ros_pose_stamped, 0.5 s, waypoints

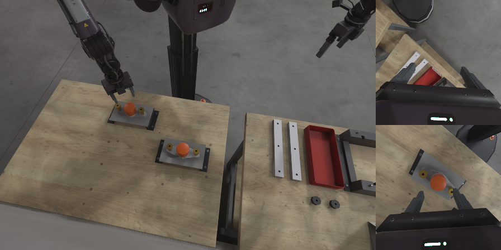R 158 -444 179, 0 0 -100, 2 100 0, 70. L 470 373 350, 0 0 -100, 0 100 0, 110. Base. Camera 744 -451 896, -40 23 -89, 48 87 1
right_pose: {position: {x: 0.1584, y: -0.4440, z: 0.1793}, orientation: {x: -0.012, y: -1.000, z: -0.001, w: 0.002}}
right_gripper: {position: 0.0697}
left_pose: {position: {x: 0.4703, y: 0.3732, z: 0.3496}, orientation: {x: 0.000, y: -1.000, z: 0.001, w: 0.001}}
left_gripper: {position: 0.1100}
base: {forward: 0.0000, left: 0.0000, turn_left: 0.000}

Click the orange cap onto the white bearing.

right_pose: {position: {x: 0.1593, y: -0.4444, z: 0.1934}, orientation: {x: -0.012, y: -1.000, z: -0.003, w: 0.004}}
left_pose: {position: {x: 0.4709, y: 0.3726, z: 0.3497}, orientation: {x: 0.000, y: -1.000, z: 0.000, w: 0.001}}
base: {forward: 0.0001, left: 0.0000, turn_left: 0.000}
